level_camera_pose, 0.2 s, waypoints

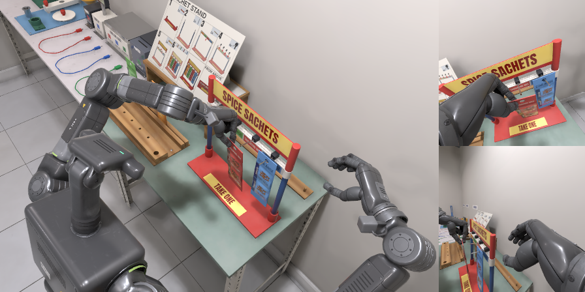R 289 609 455, -50 61 61, 28 -56 78, 36, tips 15 21 124, 21 72 125, 4 72 125, -12 73 122, -27 75 109. L 66 689 623, 30 94 -14, -70 12 -70, 0, tips 15 -38 125, 17 -50 125, 6 -45 65, -10 -41 59, -22 -41 53. Base. Camera 1003, 4 75 66, 100 -5 0
R572652364450561561528444578036t500500500i500500500m500500500r500500500l500500500 L516672406530594486430512430000t500500500i500500500m500500500r500500500l500500500 B500500500

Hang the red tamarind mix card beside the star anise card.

Rr500499500l500499500 L519672408534593488431516430000t501493498i501506498m500501501l501500501
